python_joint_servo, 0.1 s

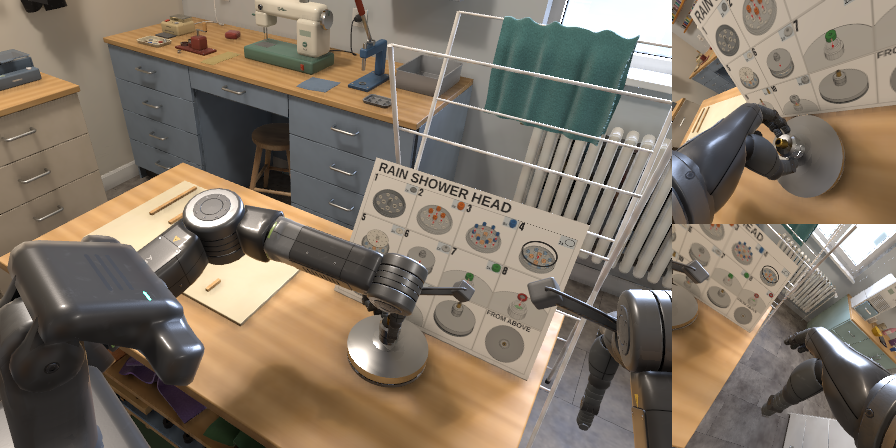R joints 109 49 -59 88 -100 96 -157, 557 -277 254, 0 0 -100, 97 24 0, 96, tips 15 -12 123, 21 106 124, 4 106 125, -13 107 122, -28 104 102. L joints 112 11 -95 83 69 -105 112, 572 46 82, 0 0 -100, -70 -71 0, 41, tips 15 -19 125, 24 -75 126, 6 -75 125, -10 -40 66, -21 -39 59. Torso joints 192. Base. Camera 61 -323 748, 57 58 -58, 73 -68 3
right.servo_j([1.908, 0.858, -1.025, 1.533, -1.748, 1.674, -2.747])
right.gripper.move(0.096)
right.move_thumb(0.015, -0.012, 0.123)
right.move_index(0.021, 0.106, 0.124)
right.move_middle(0.004, 0.106, 0.125)
right.move_ring(-0.013, 0.107, 0.122)
right.move_little(-0.028, 0.104, 0.102)
left.servo_j([1.951, 0.188, -1.656, 1.445, 1.208, -1.832, 1.963])
left.gripper.move(0.041)
left.move_thumb(0.015, -0.019, 0.125)
left.move_index(0.024, -0.075, 0.126)
left.move_middle(0.006, -0.075, 0.125)
left.move_ring(-0.010, -0.040, 0.066)
left.move_little(-0.021, -0.039, 0.059)
torso.move(0.192)
base.move(0.000, 0.000, 0.000)

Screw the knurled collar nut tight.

right.servo_j([1.909, 0.857, -1.025, 1.533, -1.748, 1.675, -2.747])
left.servo_j([1.969, 0.195, -1.677, 1.460, 1.221, -1.801, 1.943])
left.gripper.move(0.033)
left.move_thumb(0.015, -0.024, 0.125)
left.move_index(0.024, -0.068, 0.126)
left.move_middle(0.006, -0.071, 0.125)
